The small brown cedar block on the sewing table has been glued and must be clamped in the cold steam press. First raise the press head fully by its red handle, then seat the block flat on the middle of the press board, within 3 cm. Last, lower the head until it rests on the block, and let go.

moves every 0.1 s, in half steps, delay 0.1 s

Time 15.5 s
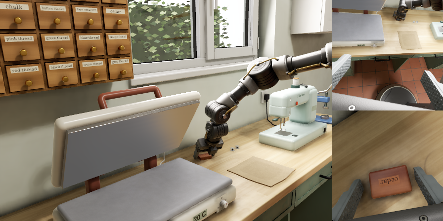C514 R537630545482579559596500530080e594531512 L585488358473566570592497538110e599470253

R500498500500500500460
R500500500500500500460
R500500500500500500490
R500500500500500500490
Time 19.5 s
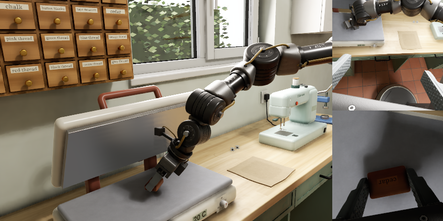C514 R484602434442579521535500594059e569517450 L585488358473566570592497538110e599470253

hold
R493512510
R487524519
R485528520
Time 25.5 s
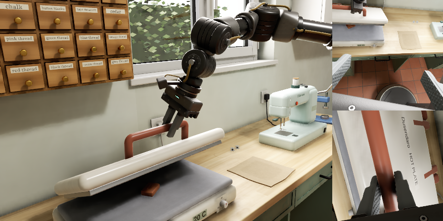C514 R497564432456589510441464572022e572487464 L585488358473566570592497538110e599470253

R533582460489500491500
R526572467490500493500
R521562475490500493500
R514546482
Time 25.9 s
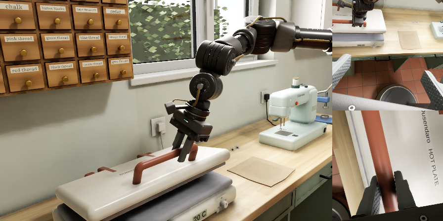C514 R504580424461592504439471574022e570497464 L585488358473566570592497538110e599470253

R511536487495500496500
R509532489
R509530489
R509524491
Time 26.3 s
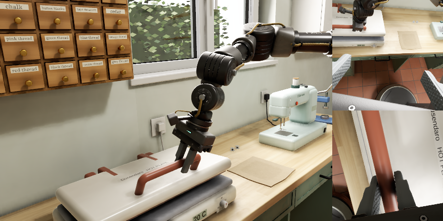C514 R505586422462593502439474575022e569501463 L585488358473566570592497538110e599470253

hold
hold
hold
R504506495497500495518
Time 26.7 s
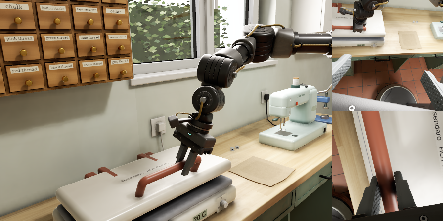C514 R505587422462593502439474575022e569502463 L585488358473566570592497538110e599470253

R502500496497500495526
R502498496
R500496500
hold
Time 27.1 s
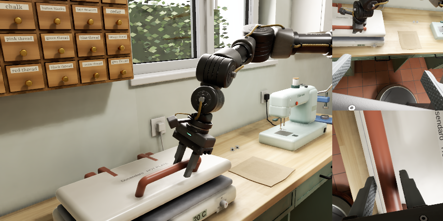C514 R505587421464593501438476575044e569502463 L585488358473566570592497538110e599470253

R502494503500500500507
R508480501
R517458500500500500519e504464509
R528438495e509450516
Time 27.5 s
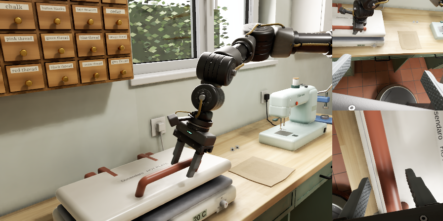C514 R506585421464593500438476575055e569500464 L585488358473566570592497538110e599470253

R537424490500500500530e512442516
R542420487
R541426485500500500522
R535442487
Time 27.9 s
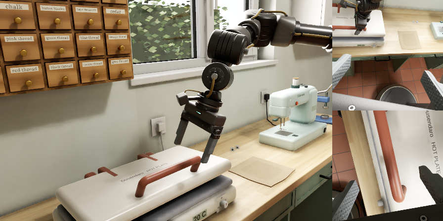C514 R513571420464593500438476575099e572489467 L585488358473566570592497538110e599470253

R525460490
R513478493
hold
hold
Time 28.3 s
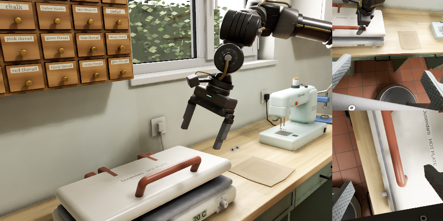C514 R519561417463593500438476575110e573482468 L585488358473566570592497538110e599470253

hold
R501500502
hold
hold
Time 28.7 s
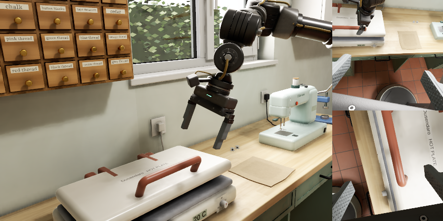C514 R519561417464593500438476575110e573482468 L585488358473566570592497538110e599470253

hold
hold
hold
hold
